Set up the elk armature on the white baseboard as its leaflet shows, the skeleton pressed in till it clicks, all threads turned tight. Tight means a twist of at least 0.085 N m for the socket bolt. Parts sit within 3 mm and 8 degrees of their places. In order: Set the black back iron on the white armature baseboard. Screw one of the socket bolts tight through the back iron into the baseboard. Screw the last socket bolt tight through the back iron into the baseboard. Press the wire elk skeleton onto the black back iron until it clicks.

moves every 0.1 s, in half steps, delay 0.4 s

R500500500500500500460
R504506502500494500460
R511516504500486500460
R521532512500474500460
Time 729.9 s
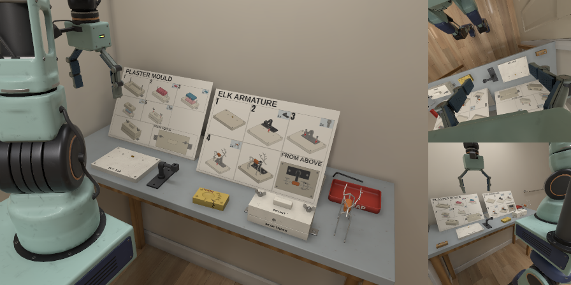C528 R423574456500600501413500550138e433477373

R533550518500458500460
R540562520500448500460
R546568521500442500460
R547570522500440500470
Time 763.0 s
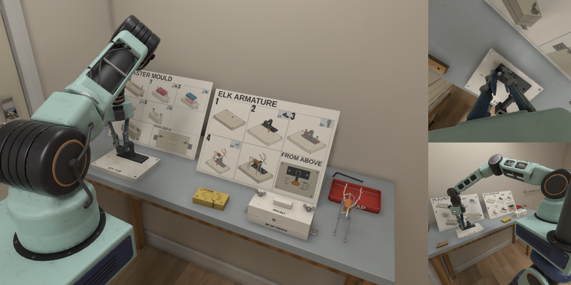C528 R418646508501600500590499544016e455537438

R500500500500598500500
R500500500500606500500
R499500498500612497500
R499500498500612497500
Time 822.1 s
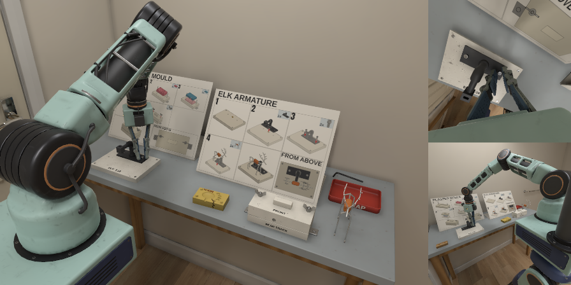C528 R439646497500600500596500529016e469529430

R500500500500556500500
R500500500500578500500
R499500498500594500500
R499500498500600500500
R497500500499604498500
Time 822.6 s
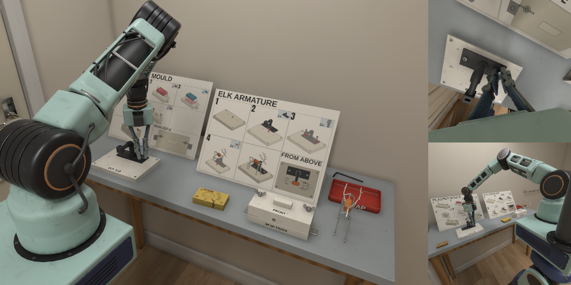C528 R439646497500600500598500518008e468528430

R497500500499606498500
R497500500499606498500
R496500501499606498500
R496500501500606497500
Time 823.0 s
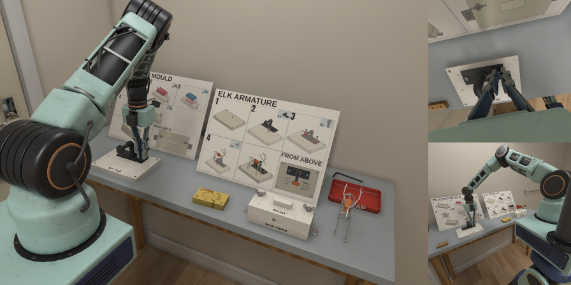C528 R439646497499600500589501454007e464525430

R497500502502604499500
R495500504502606499500
R495500504500604500500
R496500505500604500500
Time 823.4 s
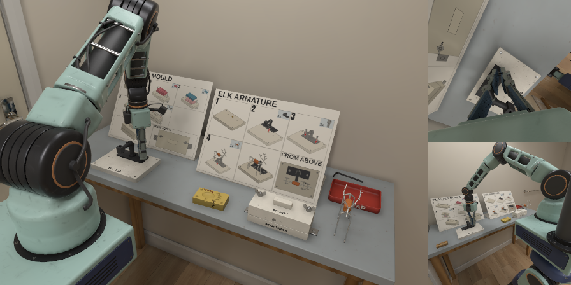C528 R439646497500600500529500404007e457522431

R496500505502604499500
R496500505502604499500
R498500507502606499500
R498498507502604499500
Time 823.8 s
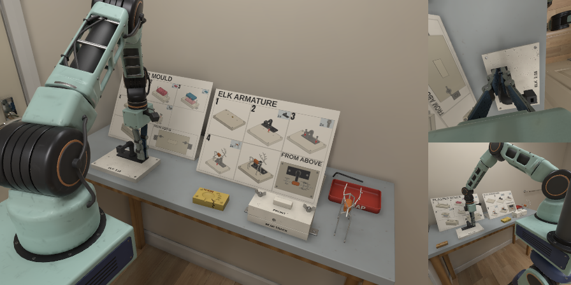C528 R439646497500600500452500412007e449519431

R498498507500606497500
R499498508500604497500
R499498508502606499500
R500498507503606498500
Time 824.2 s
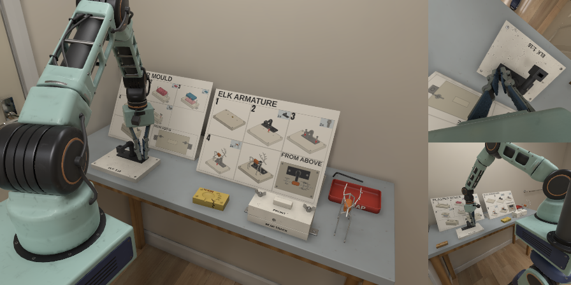C528 R439646497500600500404500472007e441518431

R500498507503604498500
R500498507503606498500
R502498506502606499500
R502498506500604497500
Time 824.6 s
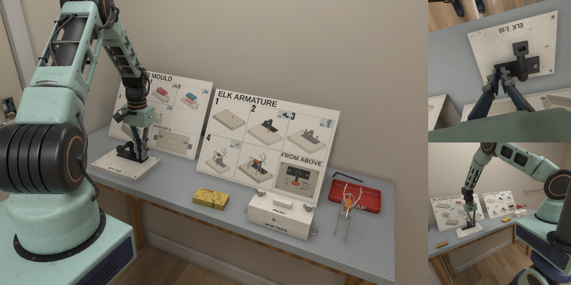C528 R439646497500600499413500549007e434518432

R502498506500604497500
R502498506502602496500
R502498506502604496500
R502498506500604497500
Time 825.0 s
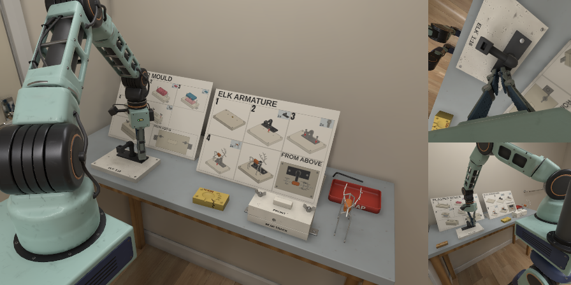C528 R438646497499600499474500596007e426519432

R501496504502602499500
R501496504502590499500
R501496504500580497500e466514498
R501496504500566497500
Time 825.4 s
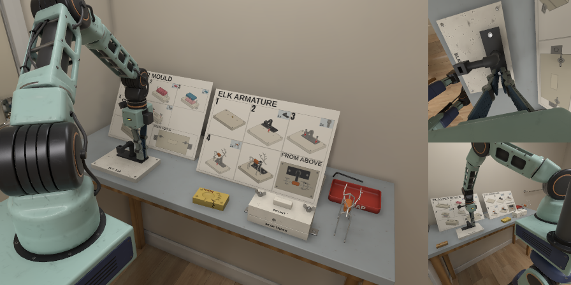C528 R438646497500600499550501587007e419522432

R501496504502554499500
R500496503502544499500
R500496503502536499500
R500496503502528499500
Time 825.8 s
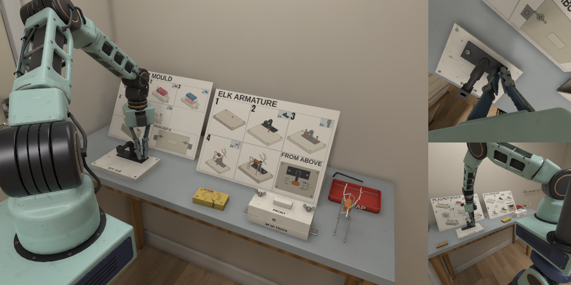C528 R439646497499600499594501535007e412524432

R500496503500520500500
R500496503500512500500
hold
hold
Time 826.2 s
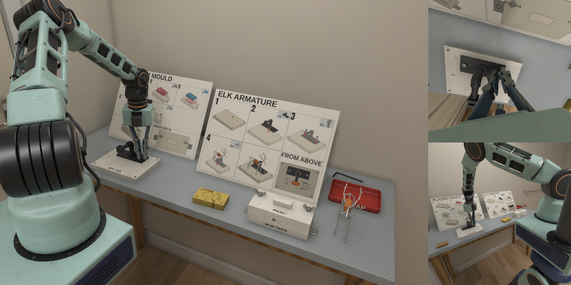C528 R439646497500600500600500501007e409526432

R500496503502498499510
R500496503500498500509
hold
R500502500500500500500
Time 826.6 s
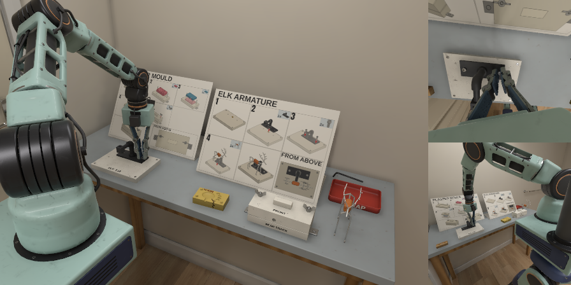C528 R439646497500600499600500491007e408527432

R500498500
R499484498
R503466498
R519452488
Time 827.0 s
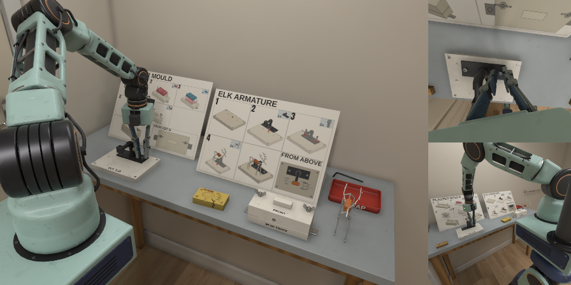C528 R439646498500600500600500492017e408527432

R539446478500502500533
R570458460500506500500
R592470446498508501500
R603476440498508501500
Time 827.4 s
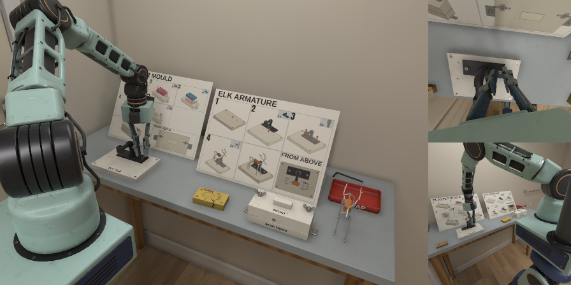C528 R439642497500600500600500491017e408524431

R606474441500506500500
R603472440500506500500
R603470440499506498500e543478490
R604468442497508500500
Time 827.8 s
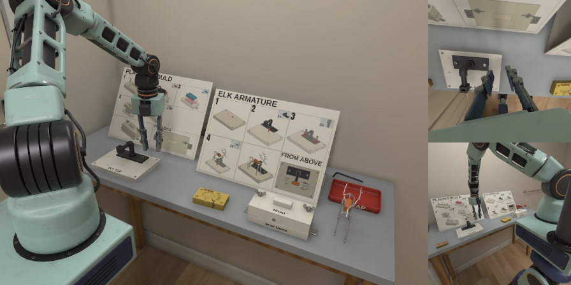C528 R452633489500600500599500488041e414515427

R600468443497508500500
R604466442499506498500
R604466442500506500500
R602466443500506500500
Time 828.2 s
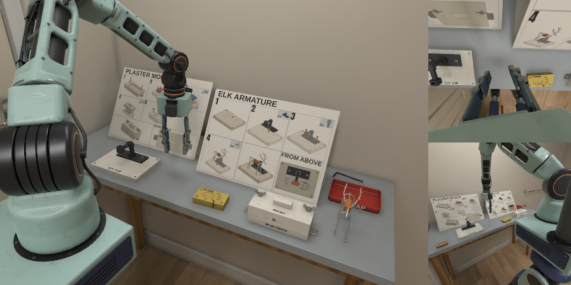C528 R475627476500600501599500483050e424508423

R601466444500506500500
R602466443499508498500
R601468444499508498500
R601468444500506500500
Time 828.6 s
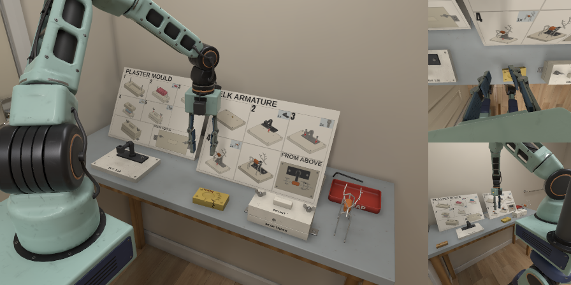C528 R497620463500600500598500478050e436503421

R604468442500506500500
R606470441500508500500
R604474445499508498500
R605476443499506498500
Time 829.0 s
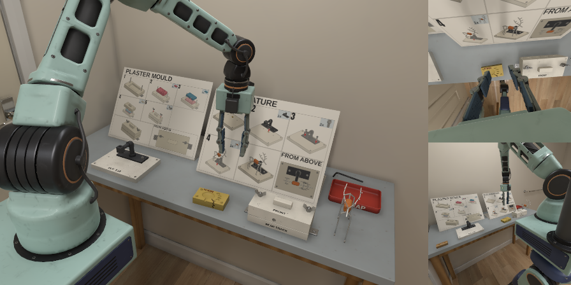C528 R519612451500600500596500473050e448502418

R604480442500506500500
R606484441502508499500e576534485
R607488442502508499500
R605496443500508497500
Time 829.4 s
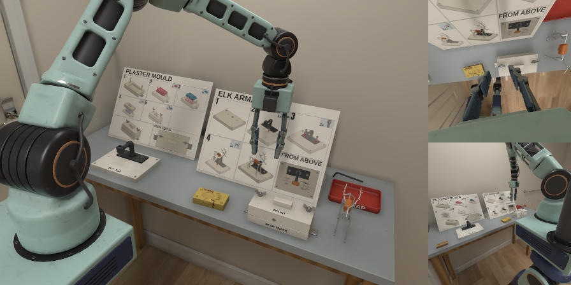C528 R542606438499600500595500468050e463504415

R606504441499508498500
R596514445500508500500
R582520456502508499500
R557516470
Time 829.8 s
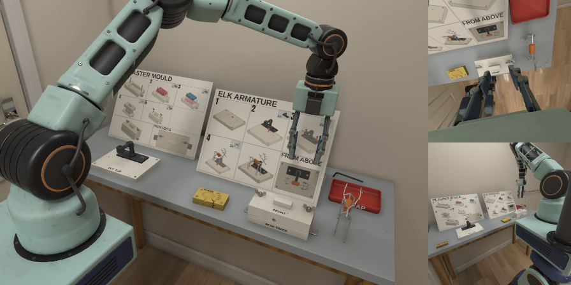C528 R565602425499600500593501463050e481512411

R532510483500502497500
R514504492500502497500
R506502498
hold
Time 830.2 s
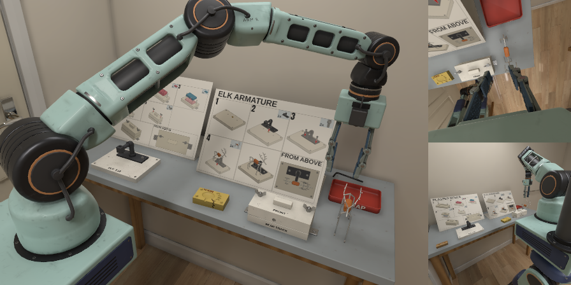C528 R585604413499600500590501457050e499524403

R500500500
hold
hold
hold
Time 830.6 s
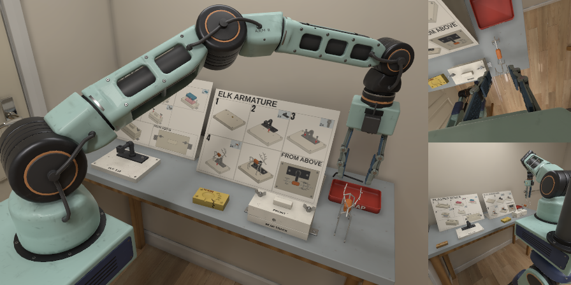C528 R590606410500600500590500456050e503527400

R509504516500500500496
R519510528
R525532536
R524552535500498500500
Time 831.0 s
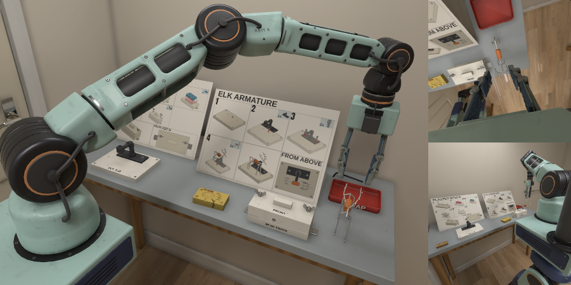C528 R590606410500600500590500456050e503527401

R513568520
R502574503
R498560497
R500536497
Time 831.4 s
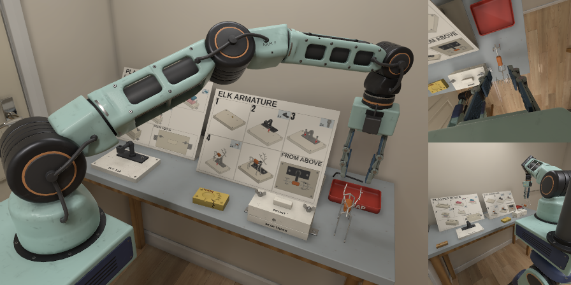C528 R594610416500600500590500456046e507534399

R499518498
hold
R500500500
hold
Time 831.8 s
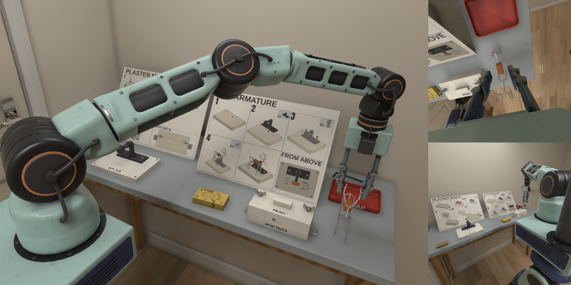C528 R595624418500600500590500457046e509542400

hold
R500514500
R500530500
R500536500
R501530502
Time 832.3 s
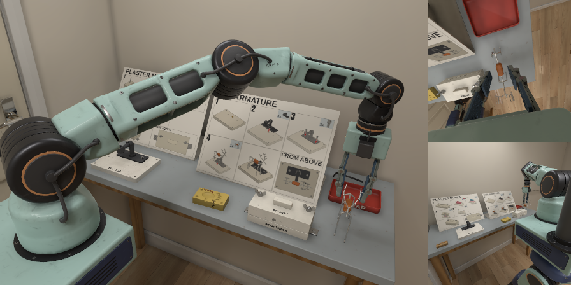C528 R594625417500600500590500457046e509542401

R500518500
hold
hold
R501498502500500500460
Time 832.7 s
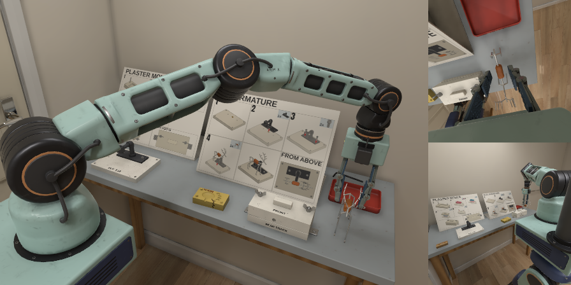C528 R594630417500600500590500457046e510545401

R500500500500500500460
R500500500500500500460
R500500500500500500465
hold
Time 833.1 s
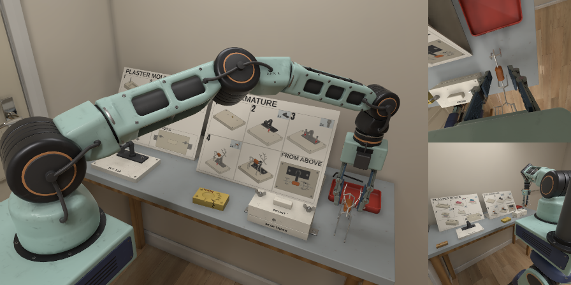C528 R594633417500600500590500457046e510546401

hold
hold
hold
R500484500
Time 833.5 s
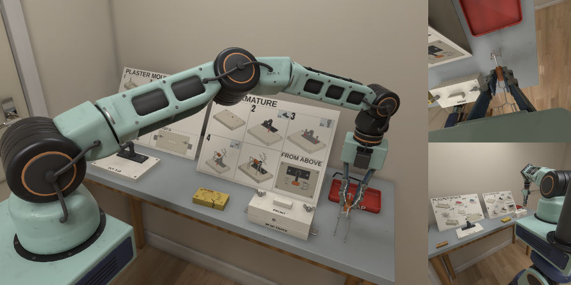C528 R595633418500600500590500457017e510546401

R500464500
R497442502500498500500
R490432503500494500500
R473422508500482500500e469446518
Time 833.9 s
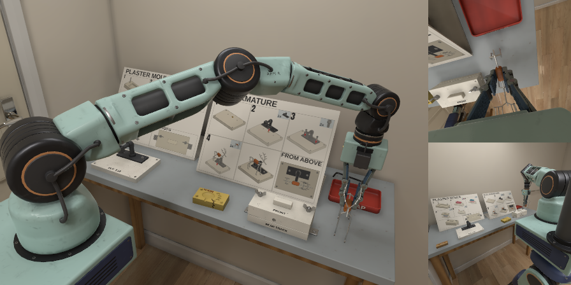C528 R595633417500600500590500457017e510546401

R456420515500472500500
R437424520500466500500
R424434519498466501500
R414446519498468501500
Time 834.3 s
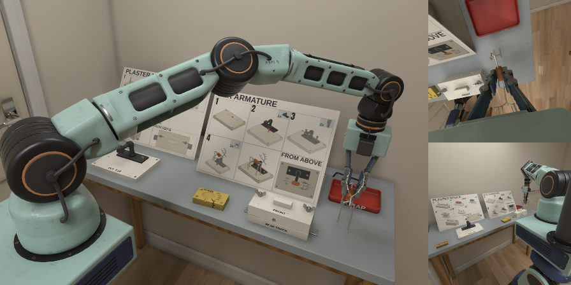C528 R594622418500600500591500458017e508540401

R407456520498468501500
R403468518498468501500
R399474518498470501500
R397480520498472501500
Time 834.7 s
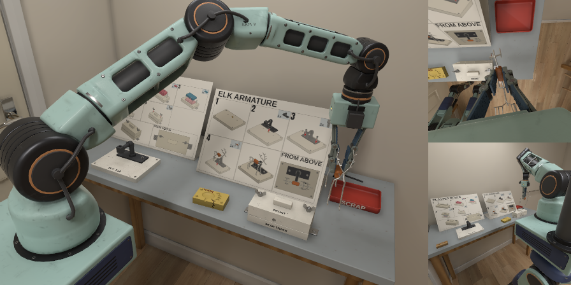C528 R581606421501600501598499481017e495522407

R396484521498474501500
R393490521498474504500
R393496521498474504500
R394498522498476501500
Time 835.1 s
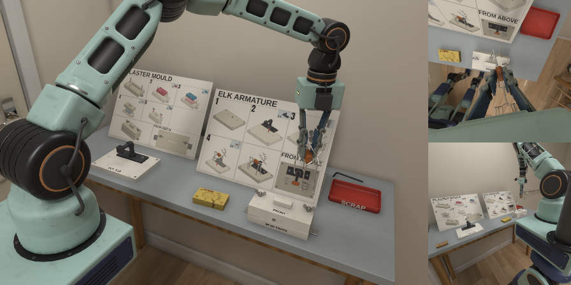C528 R560598426501600501600499504017e476506409

R392500523500478500500
R392504523500478500500
R394506522500478503500
R394508525500478503500
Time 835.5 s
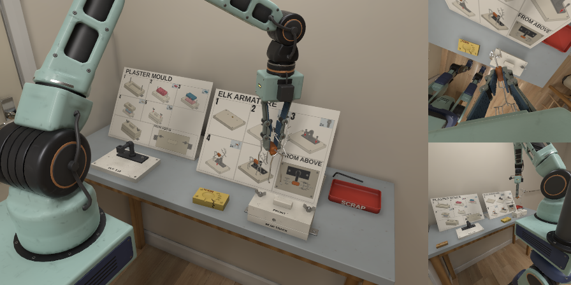C528 R538596431501600500597499524017e459494405

R395510524498478501500e454482472
R395510527498480501500e456486475
R396512528501480502500
R398514527501480502500
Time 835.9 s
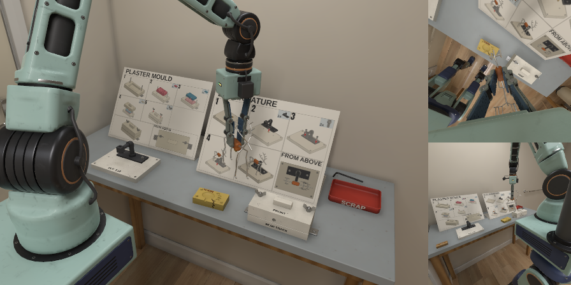C528 R514596436501600501592499540017e445486397

R396514528500480503500
R397514533498480501500
R394516535500480500500
R396518535501480502500
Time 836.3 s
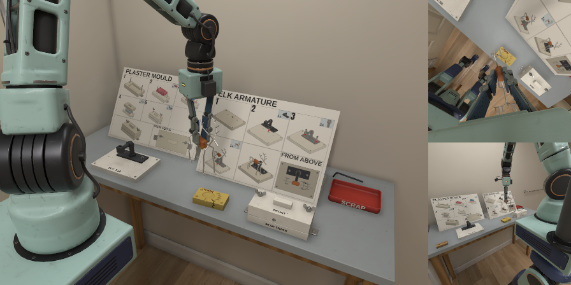C528 R491599442501600500584499554017e436482391

R400518537501480502500
R401518542501480502500
R399518546501480502500
R402516549501480502500
